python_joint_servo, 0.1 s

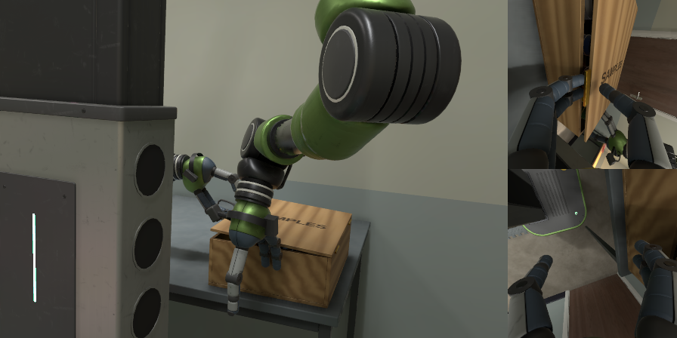R joints -37 -53 130 18 -96 43, 132 -184 871, 22 -1 -97, 97 -12 22, 120, tips 0 -69 146, 12 68 147, -12 68 147. L joints -8 -16 95 98 -82 77, 375 -42 929, 2 -83 -55, 2 -55 83, 20, tips 0 19 145, 12 -18 147, -12 -18 147. Torso joints 730. Base. Camera -561 -433 1200, 92 34 -18, 36 -93 5
right.servo_j([-0.653, -0.918, 2.275, 0.320, -1.670, 0.745])
right.gripper.move(0.120)
right.move_thumb(0.000, -0.069, 0.146)
right.move_index(0.012, 0.068, 0.147)
right.move_middle(-0.012, 0.068, 0.147)
left.servo_j([-0.143, -0.272, 1.654, 1.714, -1.427, 1.335])
left.gripper.move(0.020)
left.move_thumb(0.000, 0.019, 0.145)
left.move_index(0.012, -0.018, 0.147)
left.move_middle(-0.012, -0.018, 0.147)
torso.move(0.730)
base.move(0.000, 0.000, 0.000)

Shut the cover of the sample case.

right.servo_j([-0.650, -0.919, 2.274, 0.320, -1.669, 0.742])
right.move_index(0.012, 0.068, 0.146)
left.servo_j([-0.139, -0.262, 1.607, 1.730, -1.439, 1.299])
left.gripper.move(0.019)
left.move_index(0.012, -0.017, 0.146)
